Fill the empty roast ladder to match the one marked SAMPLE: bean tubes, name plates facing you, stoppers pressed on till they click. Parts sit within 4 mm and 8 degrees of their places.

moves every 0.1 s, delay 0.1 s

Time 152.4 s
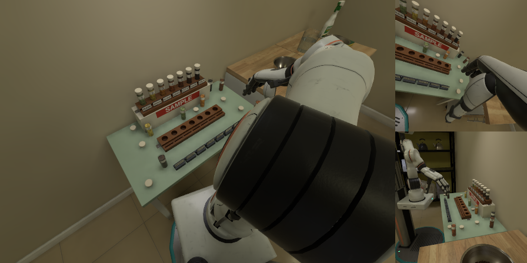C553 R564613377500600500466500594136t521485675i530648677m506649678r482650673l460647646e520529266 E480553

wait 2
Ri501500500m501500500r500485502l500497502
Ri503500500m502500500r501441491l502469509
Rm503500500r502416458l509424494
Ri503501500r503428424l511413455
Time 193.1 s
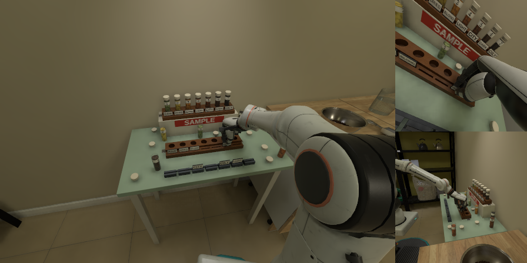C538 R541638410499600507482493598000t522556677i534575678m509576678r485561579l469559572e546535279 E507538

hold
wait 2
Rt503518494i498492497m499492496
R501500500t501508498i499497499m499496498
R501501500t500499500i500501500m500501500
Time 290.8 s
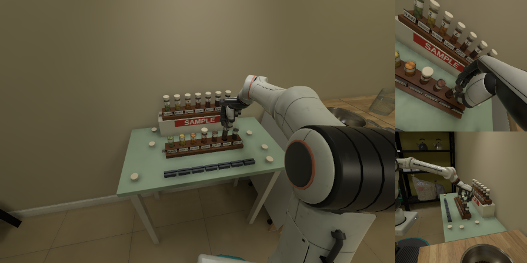C538 R539617419497600501481499598022t521543676i533587678m509587677r486560579l469560572e546537285 E507538

R503503500
R500504499500500499500
R498504498501500497500
R498503498501500497500
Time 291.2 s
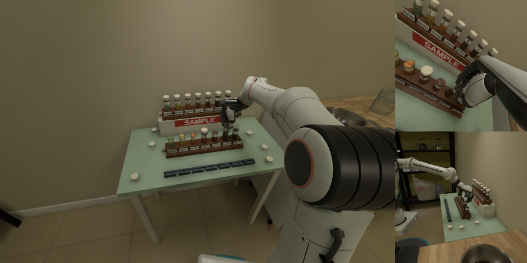C538 R540619420498600501481499598022t521543676i533587678m509587677r486560579l469560572e546537286 E507538

R498503499
R500504499500500499500
R501505499
R500504499
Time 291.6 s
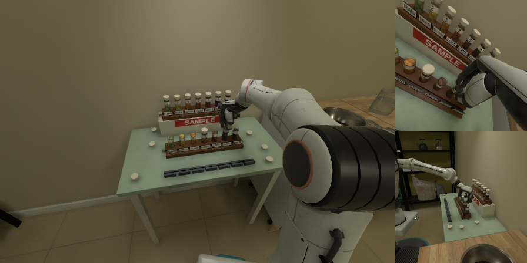C538 R539621420501600501481499598022t521543676i533587678m509587677r486560579l469560572e546538286 E507538

R500504499
R500504498
R501504498
R501503499
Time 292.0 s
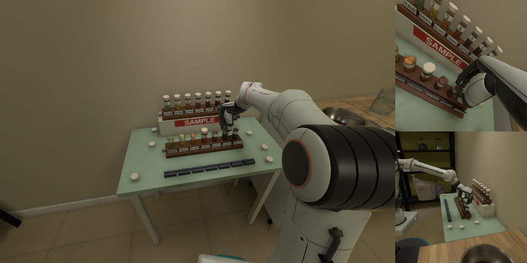C538 R539624419501600501481499598022t521543676i533587678m509587677r486560579l469560572e546538286 E507538

R501504499
R500504499
R500503499
hold
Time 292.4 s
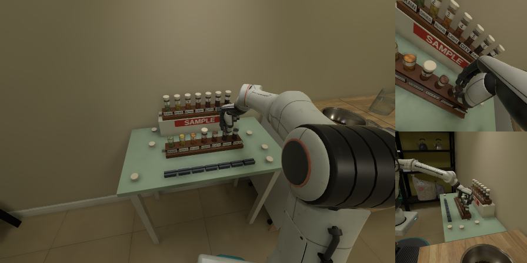C538 R539625420501600501481499598022t521543676i533587678m509587677r486560579l469560572e546538287 E507538

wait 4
R501499499
hold
hold
Rt501517496i499491498m499492497r500501500
Rt500506499i500496499m500497499
Rt500499500i500501500m500501500r500499500
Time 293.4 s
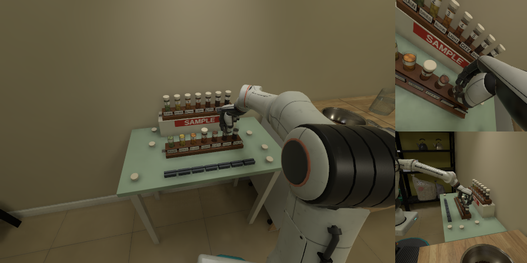C538 R539626420501600501481499598023t521543676i534587678m508588678r486560580l469560572e546538287 E507538

R501499499t500499500r500499500
Rt500499500i499502500m500502500
Rt500498500i500502500m500502500
Rt500495500i500506500m500506500r500500501l500499501
